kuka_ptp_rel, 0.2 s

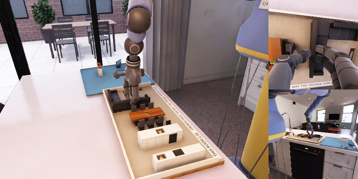R joints 106 14 -128 95 -63 9 -102, 786 -81 71, 2 -15 -99, 0 -99 15, 7, tips 0 -16 176, 15 14 178, -15 14 178. Torso joints 845. Base. Camera 991 678 515, -25 -86 -45, -96 29 -3

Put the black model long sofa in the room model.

PTP_REL {A1 -0.05, A2 -0.06, A3 0.12, A4 0.33, A5 -0.03, A6 -0.17, A7 0.38}
GRIP(0.0)
